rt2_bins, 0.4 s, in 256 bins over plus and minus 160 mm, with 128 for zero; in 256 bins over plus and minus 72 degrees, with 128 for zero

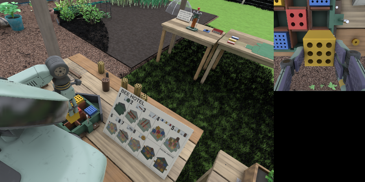R 443 191 205, 0 0 -100, -27 -96 0, 54. Base. Camera 96 -261 821, 69 23 -68, 40 -91 10

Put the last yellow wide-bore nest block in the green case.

0 120 129 106 128 128 128 152 128 128 128
